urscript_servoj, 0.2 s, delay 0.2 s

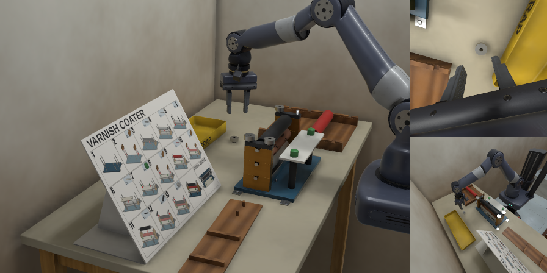R joints 17 52 57 0 71 39, 614 -168 114, 1 0 -100, 82 57 0, 44. Torso joints 475. Base. Camera 14 1480 705, 37 -85 -37, -92 -40 2
servoj([0.2938, 0.9060, 0.9958, -0.0016, 1.2307, 0.6754])
rq_move(153)
set_torso([0.475])
set_base([0.000, 0.000, 0.0000])

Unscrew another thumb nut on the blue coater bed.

servoj([0.2995, 0.6389, 1.1792, 0.0092, 1.3165, 1.5390])
set_base([0.000, 0.000, 0.0002])
